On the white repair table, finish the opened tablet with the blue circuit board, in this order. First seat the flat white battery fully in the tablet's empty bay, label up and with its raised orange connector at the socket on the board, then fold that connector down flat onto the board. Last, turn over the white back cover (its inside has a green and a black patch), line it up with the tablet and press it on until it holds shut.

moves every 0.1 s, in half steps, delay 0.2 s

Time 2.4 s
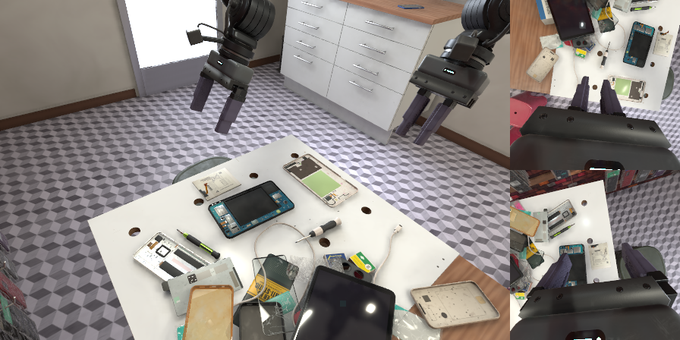C541 R477582380461588471440500580094e496502480 L570571354465590474440500580024e653489319

R500540500e500538502 L498538500e500540502
R500548500e500542500 L500548500e500544502
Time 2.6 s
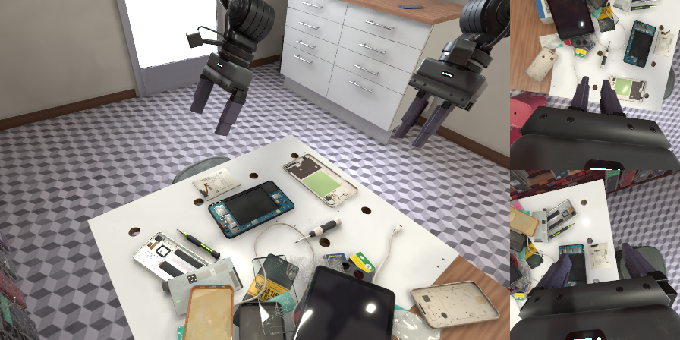C541 R477584380461588471440500580094e496504481 L570573354465590474440500580024e652491319

R500552500e500542498 L500554498e498544502
R500548500e500542500 L500548498e498542502
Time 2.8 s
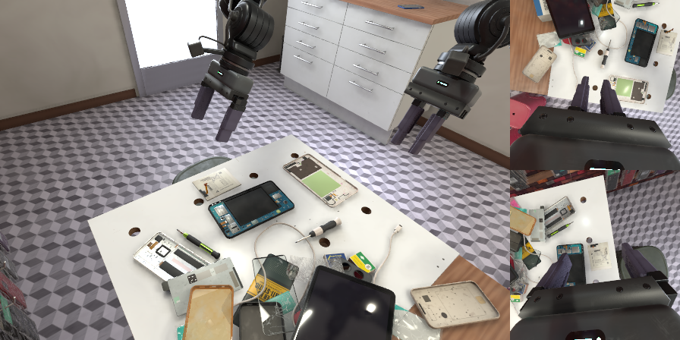C541 R477588380461588471440500580094e496508480 L569577354465590474440500580024e652495319

R500540500e500540502 L500540500e500542500
R500538500e500540502 L500538500e500540500
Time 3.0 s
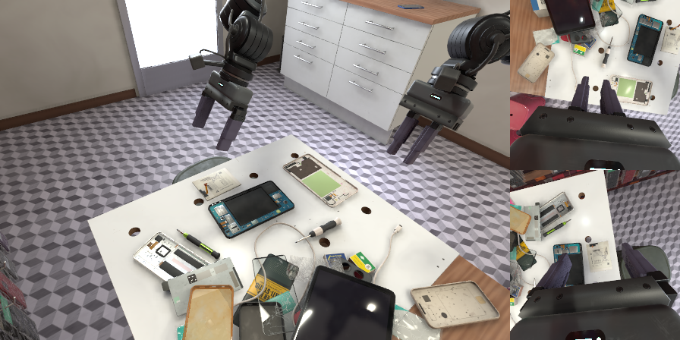C541 R477593380461588471440500580094e496513480 L570582354465590474440500580024e652500319

R498540500e500540502 L500540500e500540500
R500540500e500540502 L500540498e500542500
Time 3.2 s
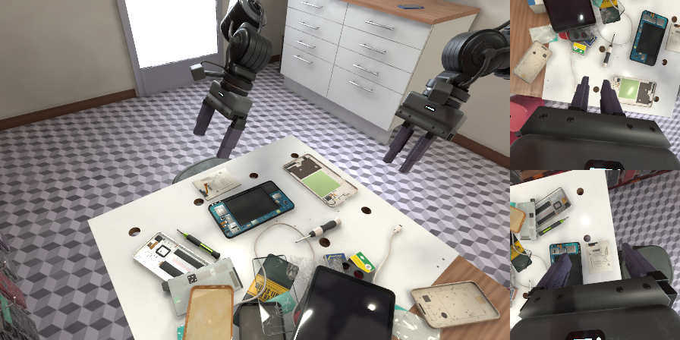C541 R477599380461588471440500580094e496517480 L569588354465590474440500580024e652505319

R500540500e500542502 L500540500e500542500
R500542500e500542502 L500542500e498542500
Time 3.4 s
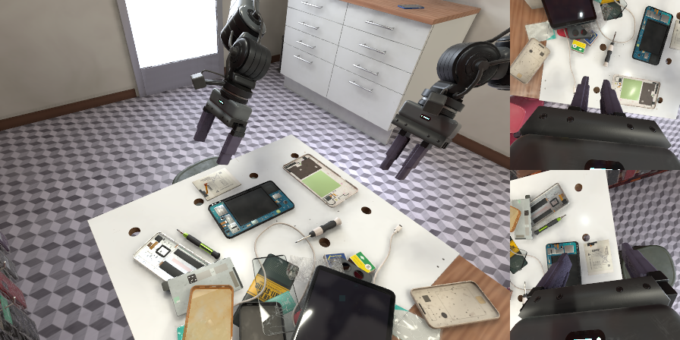C541 R477604380461588471440500580094e496522480 L570593354465590474440500580024e652509319

R500544500e500542500 L500542500e498542502
R500542500e500540500 L500542500e500542502
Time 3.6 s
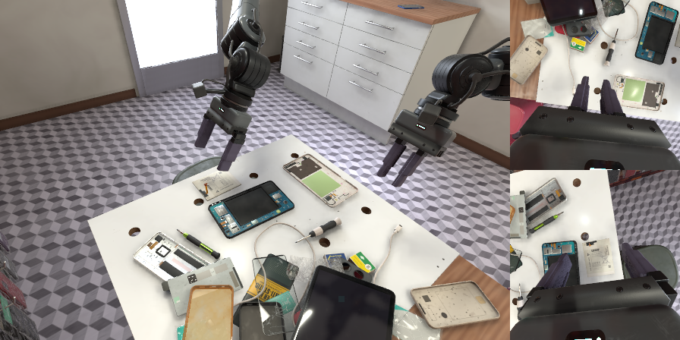C541 R477608380461588471440500580094e496527480 L570597354465590474440500580024e652514319

R500536500e500540502 L500538500e500540500
R500538500e500540502 L500538500e498542500
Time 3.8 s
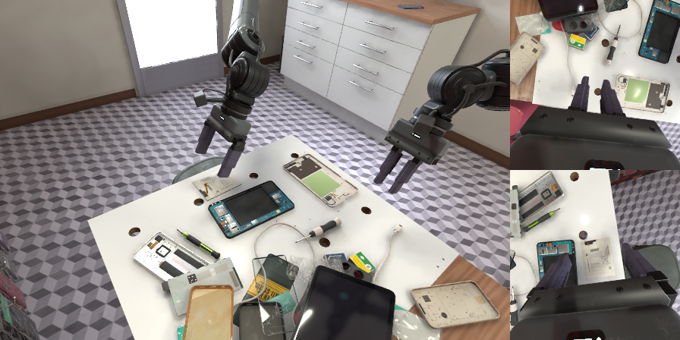C541 R477613380461588471440500580094e496532480 L570602354465590474440500580024e652519319

R500538500e500540502 L500536500e498542500
R500530500e500540504 L500528500e500540498
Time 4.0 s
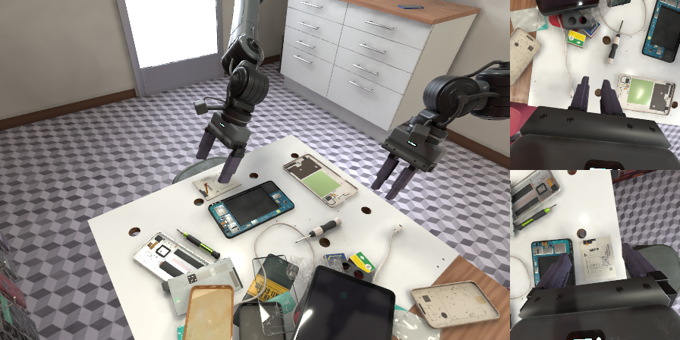C541 R477617380461588471440500580094e496536480 L570607354465590474440500580024e652523319

R500516500e500526504 L500518498e500524498
Re500508502
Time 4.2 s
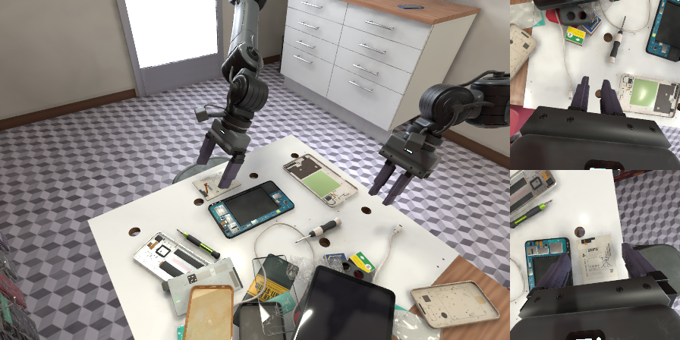C541 R477622380461588471440500580094e496541480 L570611354465590474440500580024e652528319

L500500500
hold
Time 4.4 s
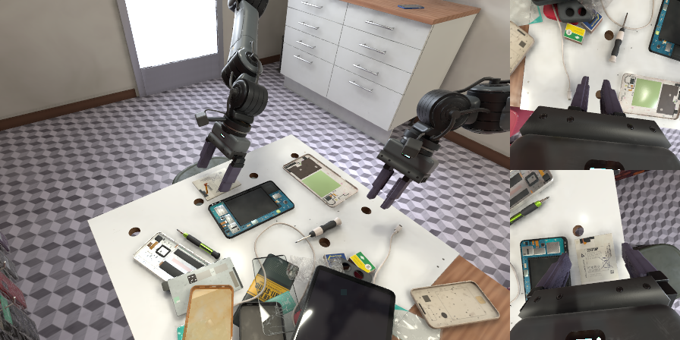C541 R477624381461588471440500580094e496544481 L570613354465590474440500580024e652531319

hold
hold
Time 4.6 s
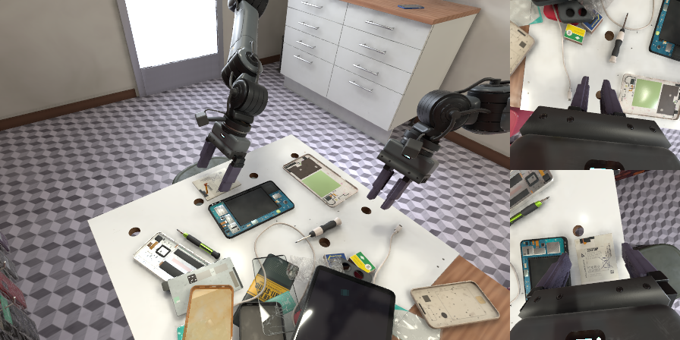C541 R477624380461588471440500580094e496544481 L570613354465590474440500580024e652531319

R500502500498500500496
R500506500
R500508502500500502500
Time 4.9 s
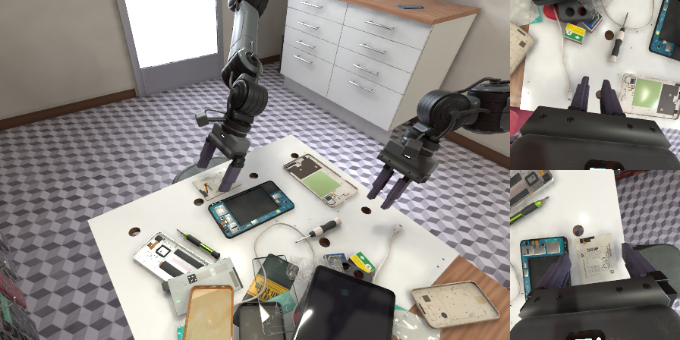C541 R477624380461588471440500580094e496544481 L570613354465590474440500580024e652531319

R500510502
R500510502500502500497
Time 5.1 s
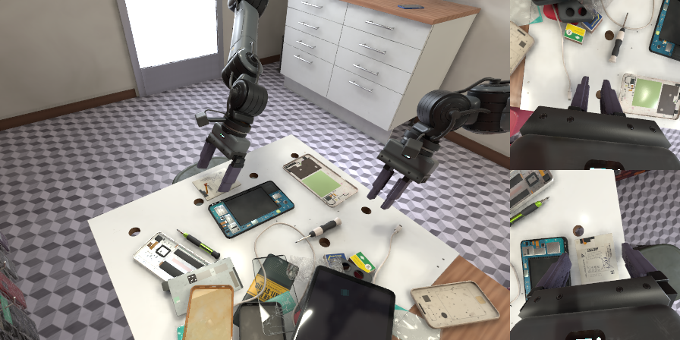C541 R477624380461587470440501580094e496544481 L570613354465590474440500580024e652531319

R500510500
R500508500500500500500
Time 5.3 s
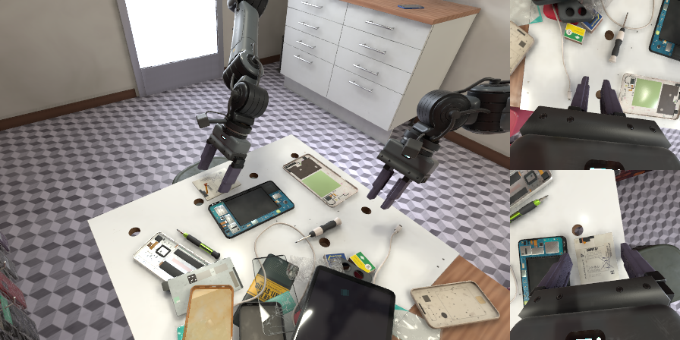C541 R477625381460587471440500580090e496544481 L570613354465590474440500580024e652531319

R500508500
R500510500
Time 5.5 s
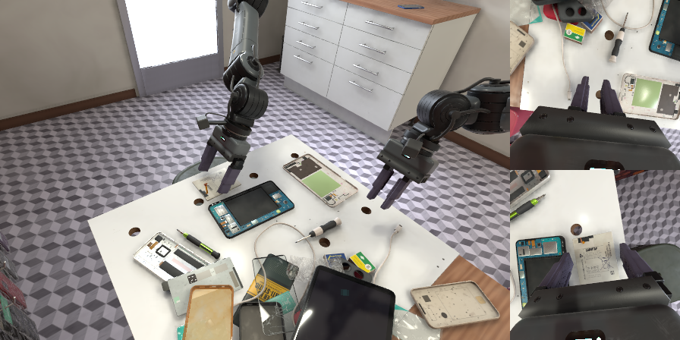C541 R477627381461587471441500581087e496544480 L570613354465590474440500580024e652531319

R500510500
R500508500
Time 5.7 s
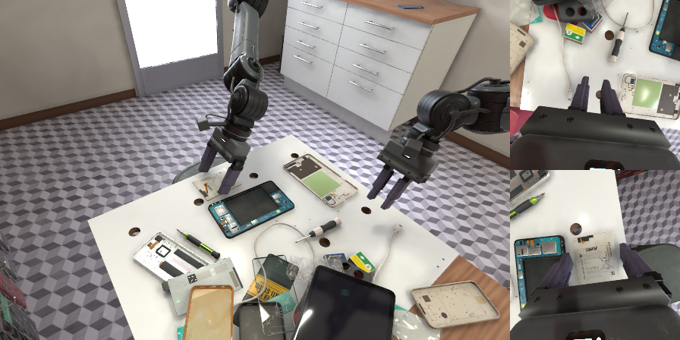C541 R477627381460587471441500580087e496544480 L570613354465590474440500580024e652531319

R500508500
R500512500
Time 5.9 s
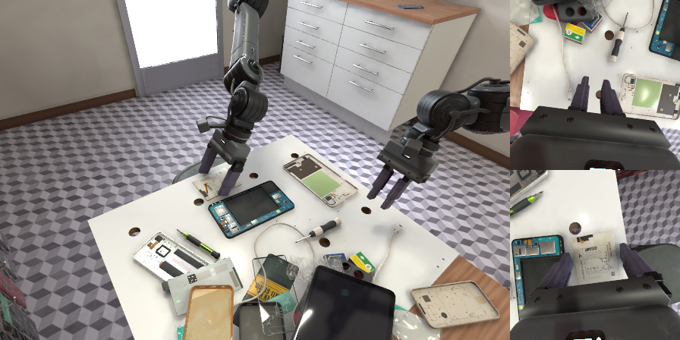C541 R477628381460587471441500580087e496544479 L570613354465590474440500580024e652531319

R500500500
hold
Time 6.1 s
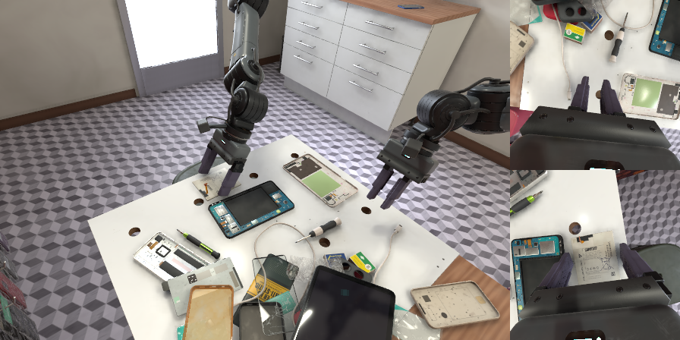C541 R477628381460587471441500581087e496544479 L570613354465590474440500580024e652531319

hold
hold
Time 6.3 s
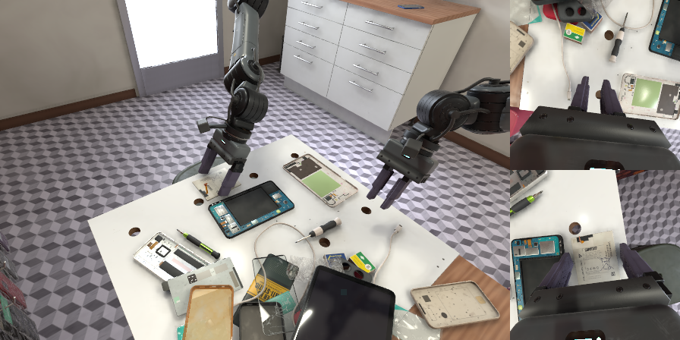C541 R477628381460587471441500580087e496544479 L570613354465590474440500580024e652531319

hold
hold
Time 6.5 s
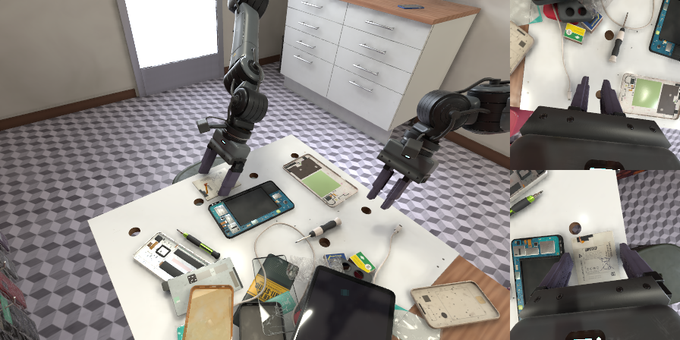C541 R477628381460587471441500580087e496544479 L570613354465590474440500580024e652531319

R500498500
R500498500500500500496
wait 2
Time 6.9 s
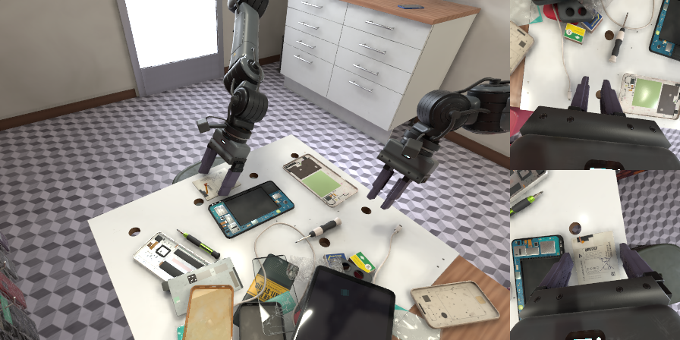C541 R477628381460587471441500580087e496544479 L570613354465590474440500580024e652531319

hold
R500500500500500500496
